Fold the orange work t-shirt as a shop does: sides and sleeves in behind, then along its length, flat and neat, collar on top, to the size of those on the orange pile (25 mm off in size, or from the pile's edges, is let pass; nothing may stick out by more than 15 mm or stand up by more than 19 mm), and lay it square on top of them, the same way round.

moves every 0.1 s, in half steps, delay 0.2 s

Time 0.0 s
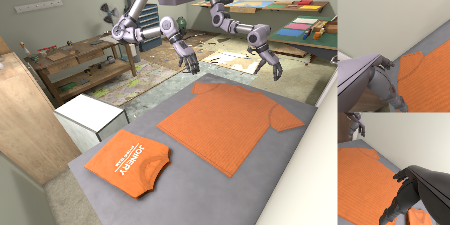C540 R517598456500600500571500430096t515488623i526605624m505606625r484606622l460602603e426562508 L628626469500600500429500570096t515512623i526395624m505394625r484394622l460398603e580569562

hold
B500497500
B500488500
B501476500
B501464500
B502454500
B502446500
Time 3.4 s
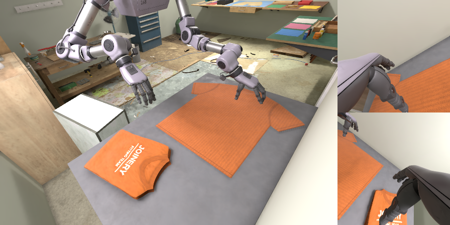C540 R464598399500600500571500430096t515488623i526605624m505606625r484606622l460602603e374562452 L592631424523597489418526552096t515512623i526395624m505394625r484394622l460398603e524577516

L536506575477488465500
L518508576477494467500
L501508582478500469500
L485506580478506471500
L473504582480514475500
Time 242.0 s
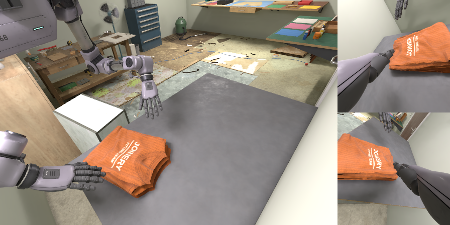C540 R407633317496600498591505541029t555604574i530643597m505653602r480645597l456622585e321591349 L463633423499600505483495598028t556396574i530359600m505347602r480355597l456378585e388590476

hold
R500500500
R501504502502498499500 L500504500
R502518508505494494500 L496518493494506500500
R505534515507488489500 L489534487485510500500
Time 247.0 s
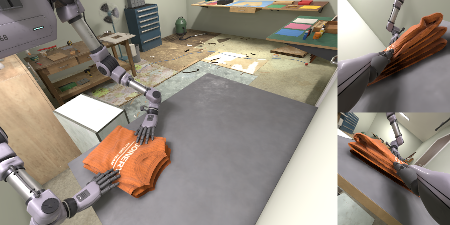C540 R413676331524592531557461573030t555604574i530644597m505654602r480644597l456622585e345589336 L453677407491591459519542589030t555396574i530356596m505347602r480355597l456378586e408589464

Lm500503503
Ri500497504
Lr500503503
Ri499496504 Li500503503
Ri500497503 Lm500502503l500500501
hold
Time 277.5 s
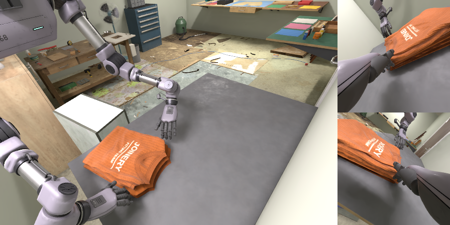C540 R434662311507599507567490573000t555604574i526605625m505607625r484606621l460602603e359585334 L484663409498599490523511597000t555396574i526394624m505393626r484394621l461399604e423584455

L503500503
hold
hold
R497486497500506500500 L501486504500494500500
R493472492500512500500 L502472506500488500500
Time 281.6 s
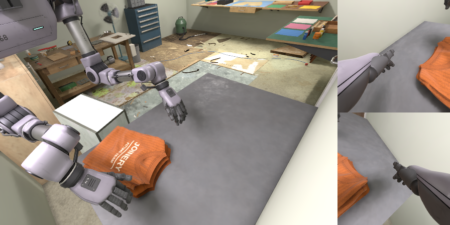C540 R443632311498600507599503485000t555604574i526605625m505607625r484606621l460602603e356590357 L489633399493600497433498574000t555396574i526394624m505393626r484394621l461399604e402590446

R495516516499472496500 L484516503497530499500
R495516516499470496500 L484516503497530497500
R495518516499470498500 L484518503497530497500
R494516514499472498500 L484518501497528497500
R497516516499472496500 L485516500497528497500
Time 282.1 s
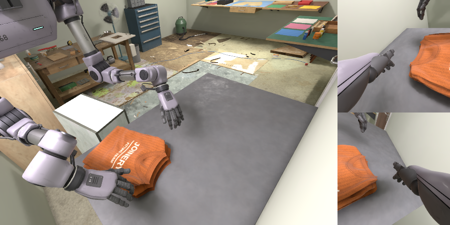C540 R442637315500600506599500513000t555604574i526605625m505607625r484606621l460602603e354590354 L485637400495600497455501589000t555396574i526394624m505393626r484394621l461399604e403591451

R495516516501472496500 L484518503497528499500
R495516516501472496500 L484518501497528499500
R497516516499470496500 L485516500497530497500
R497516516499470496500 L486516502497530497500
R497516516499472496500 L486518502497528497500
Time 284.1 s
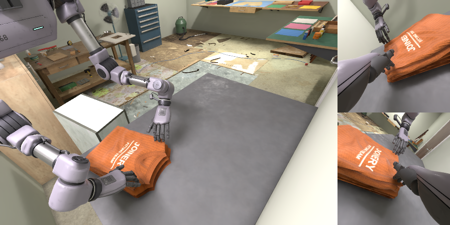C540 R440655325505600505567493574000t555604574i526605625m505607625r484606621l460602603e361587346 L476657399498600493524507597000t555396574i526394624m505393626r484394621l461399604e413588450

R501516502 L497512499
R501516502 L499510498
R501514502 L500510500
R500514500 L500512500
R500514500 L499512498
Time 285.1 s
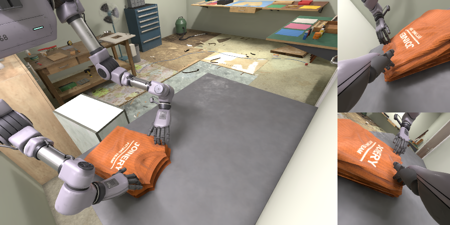C540 R441661325505600506567492574000t555604574i526605625m505607625r484606621l460602603e363586345 L476661398498600493524508597000t555396574i526394624m505394625r484394621l461399604e414587449

R498494501 L498494501
R498484501 L498484501
R498478501 L498480501
R498474501499502503500 L500476500500498500500
R500474500 L500476500
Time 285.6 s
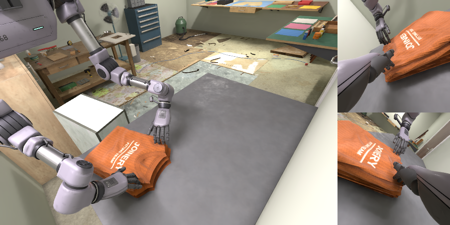C540 R440659326505600506567493574000t555604574i526605625m505607625r484606621l460602603e362587346 L475658398499600493524507597000t555396574i526394624m505393626r484394621l461399604e413588450

R499476503500502500500 L499478503
R500476500 L501478502
R496476499500502500500 L499478503500498500500
R487480492500504500500 L498482513500496500500
R472488486500506500500 L495486525500492500500
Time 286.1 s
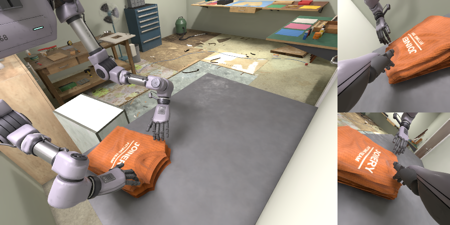C540 R440652326505600505568493573000t555604574i526605625m505607625r484606621l460602603e360588348 L475652399499600493523507597000t555396574i526394624m505393626r484394621l461399604e411589451

R463492482500508500500 L495490531500492500500
R463490482500508500500 L495490531500492500500
R467488481500508500500 L496490528500492500500
R467488481500510500500 L495490531500490500500
R465490482500508500500 L495490531501490502500
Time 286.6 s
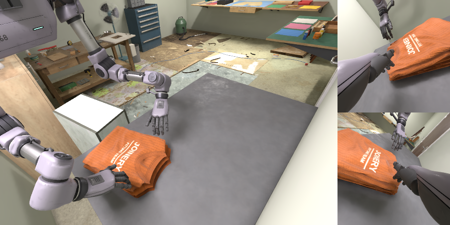C540 R432649321505600504573493568000t555604574i526605625m505607625r484606621l460602603e350590346 L474649406499600493516507598000t555396574i526394624m505393626r484394621l461399604e407590459

R463490482501508502500 L493490532501492502500
R465490484501508502500 L494490529500492500500
R469490482500508500500 L496490528500492500500
R480496490 L498494520
hold
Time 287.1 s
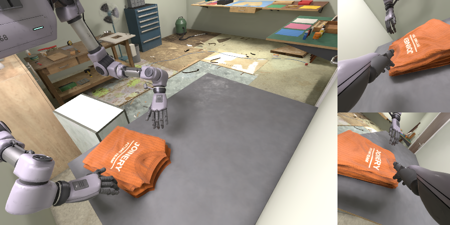C540 R424646317505600504578494563000t555604574i526605625m505607625r484606621l460602603e341591344 L473647413499600493508507599000t555396574i526394624m505393626r484394621l461399604e404590467

hold
hold
Lt501500500
Lt511508504
Lt523533520
Lt513562538
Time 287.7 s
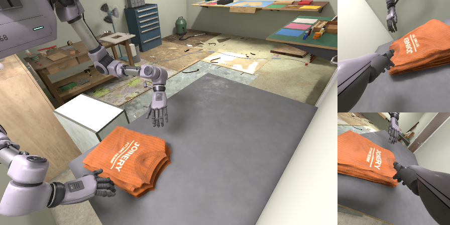C540 R422646316505600504578493562000t555604574i526605625m505607625r484606621l460602603e338591343 L473646415499600493507507599000t556396574i526394624m505393626r484394621l461399604e403590470

Lt479585545
Lt441585530
Lt446557511
Lt467529498
Lt488510497
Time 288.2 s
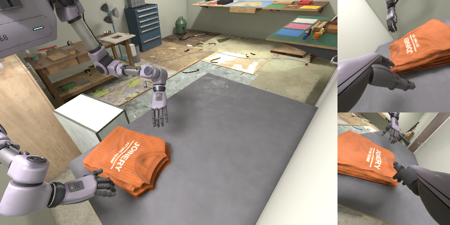C540 R422646316505600504578493562000t555604574i526605625m505607625r484606621l460602603e338591343 L473646415499600493507507599087t536495626i526394624m505393626r484394621l461399604e403590470

hold
Rt502499501
Rt518484510
Rt522456528
Rt503427543
Rt461411541
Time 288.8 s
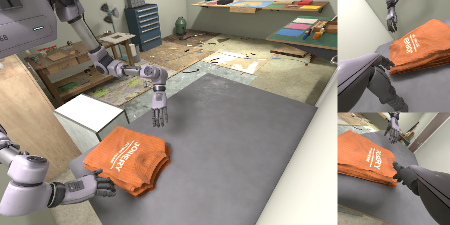C540 R422646316505600504578493562000t566596579i526605625m505607625r484606621l460602603e338591343 L473646415499600493507507599096t515512623i526394624m505393626r484394621l461399604e403590470

Rt445430524
Rt453456505
Rt476479497
Rt489490497
R500498500500502500500
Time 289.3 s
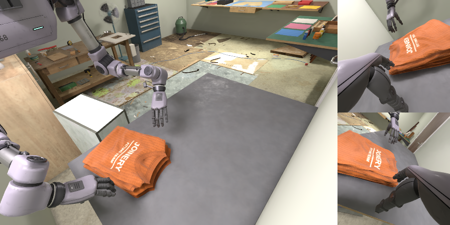C540 R422646316505600504578493562096t522494625i526605625m505607625r484606621l460602603e338591343 L473646415499600493507507599096t515512623i526394624m505393626r484394621l461399604e403590470

R501494497500506500500 L502494499500494500500
R503488495501512502500 L506488500500488500500
R503484491503516501500 L511484501501484502500
R507480489503520501500 L514480498501480502500
R508476487501522502500 L514476498501478502500
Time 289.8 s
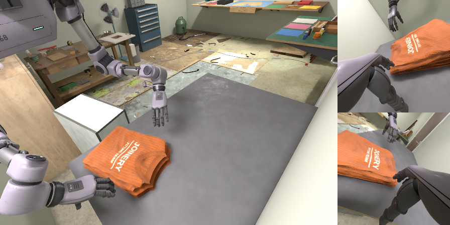C540 R422644315505600504582494557096t515488623i526605625m505607625r484606621l460602603e337591343 L473645415499600493502507600096t515512623i526394624m505393626r484394621l461399604e402590471

R509474489501524502500 L514474498501476504500
R509474489503526503500 L516472499501474504500
R508472487503528503500 L518472498501472504500
R510470484503528501500 L518472498501472504500
R508470485501530502500 L518470498501470504500
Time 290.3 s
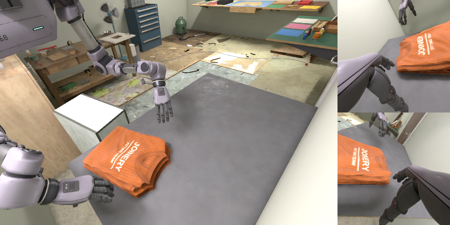C540 R425638312503600506593495537096t515488623i526605625m505607625r484606621l460602603e336591344 L477638415498600493480506598096t515512623i526394624m505393626r484394621l461399604e401590471

R510470484501530504500 L518470497501470502500
R510470486503530503500 L518470498501470502500
R510470484503528503500 L518470498501472504500
R508470485501528504500 L518470498501472504500
R508472487501526502500 L518472497501474504500
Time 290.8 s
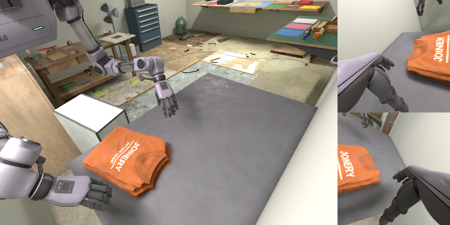C540 R427630308503600507599496513096t515488623i526605625m505607625r484606621l460602603e337591345 L482631414497600493456505590096t515512623i526394624m505393626r484394621l461399604e400591469

R508474487501526502500 L516474497501474504500
R508476487501524502500 L514474498503476501500
R509478489503522501500 L512478498503478501500
R508480491503518501500 L513480500501482502500
R506482492501516502500 L513484500501484502500
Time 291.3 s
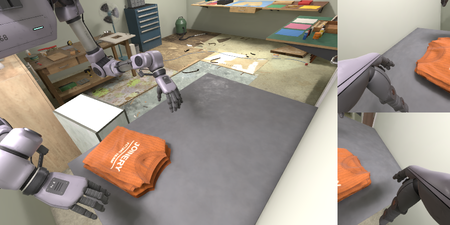C540 R429622304502600508599499487096t515488623i526605625m505607625r484606621l460602603e341591348 L487623414495600494434502575096t515512623i526394624m505393626r484394621l461399604e401591463

R503488495501510502500 L508488500501490502500
hold
hold
hold
hold
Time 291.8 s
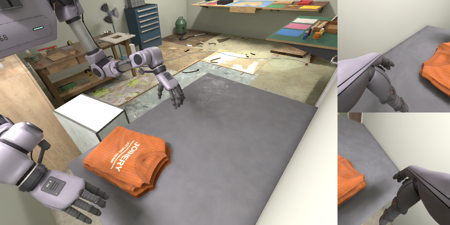C540 R430619303502600509597500478096t515488623i526605625m505607625r484606621l460602603e343591348 L488620414494600493427500568096t515512623i526394624m505393626r484394621l461399604e402591462

B494500500
B484500500
B470500500
B458500500
B447500500
B441500500
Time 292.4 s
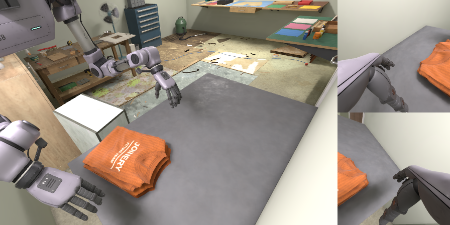C540 R423619307502600509597500478096t515488623i526605625m505607625r484606621l460602603e333591354 L481620417494600493427500569096t515512623i526394624m505393626r484394621l461399604e392591467

B436500500
B435500500
B437500500
B443500500
B451500500
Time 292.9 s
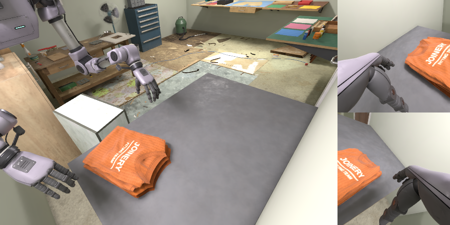C540 R394619322502600509597500478096t515488623i526605625m505607625r484606621l460602603e304591369 L452620433494600493427500569096t515512623i526394624m505393626r484394621l461399604e362591482

B461500500
B472500500
B486500500
hold
hold
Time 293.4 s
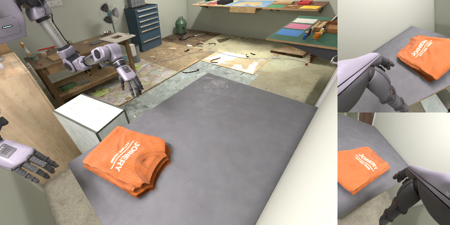C540 R374620332502600509597500478096t515488623i526605625m505607625r484606621l460602603e287591378 L433620443494600493427500569096t515512623i526394624m505393626r484394621l461399604e346591491

hold
hold
hold
hold
hold
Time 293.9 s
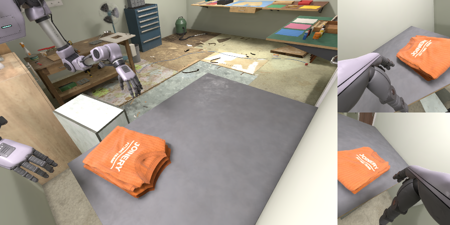C540 R375619332502600509597500478096t515488623i526605625m505607625r484606621l460602603e287591378 L433620443494600493427500569096t515512623i526394624m505393626r484394621l461399604e346591491

hold
hold
hold
hold
hold
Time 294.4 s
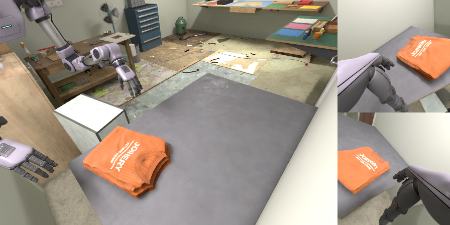C540 R375619332502600509597500478096t515488623i526605625m505607625r484606621l460602603e287591378 L433620443494600493427500569096t515512623i526394624m505393626r484394621l461399604e346591491

hold
hold
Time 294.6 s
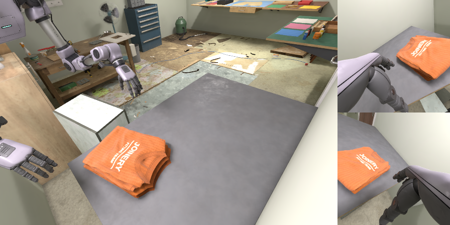C540 R375619332502600509597500478096t515488623i526605625m505607625r484606621l460602603e287591378 L433620443494600493427500569096t515512623i526394624m505393626r484394621l461399604e346591491

hold
hold
hold
hold
hold
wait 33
done
